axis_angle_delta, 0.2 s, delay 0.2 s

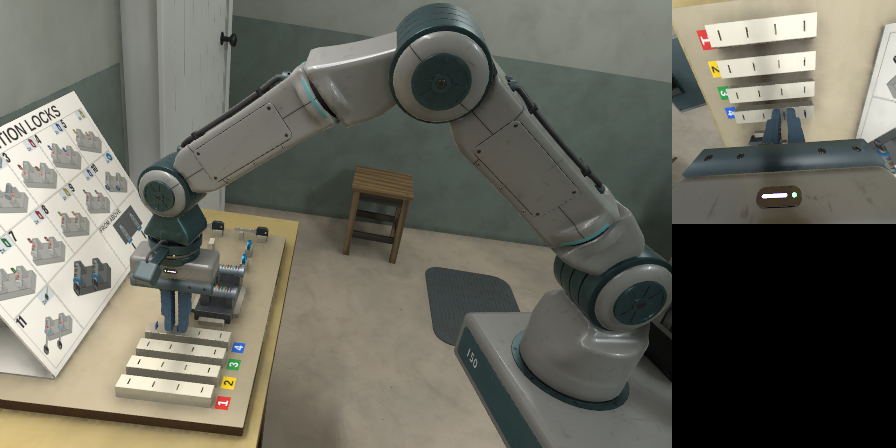R 623 -143 882, 0 0 -100, 98 -22 0, 9. Base. Camera 572 464 1390, -23 -85 -47, -97 19 14

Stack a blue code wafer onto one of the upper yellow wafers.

position: -0.1 0.0 -0.2; gripper: 0.0
base: 0.0 0.0 0.0
